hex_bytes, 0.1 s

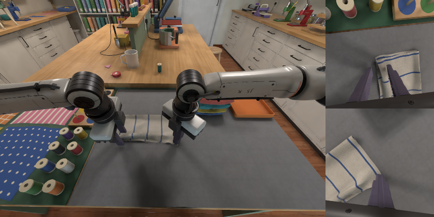R 55 422 240, -3 100 3, 71 5 -71, 0. L -158 409 248, 0 99 17, 0 -17 99, 39. Base. Head 0 46. Camera 1256, 0 72 70, 100 0 0

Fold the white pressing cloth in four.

800800800800800800FFF7FA8077BF8477FE80EB10800800800800800
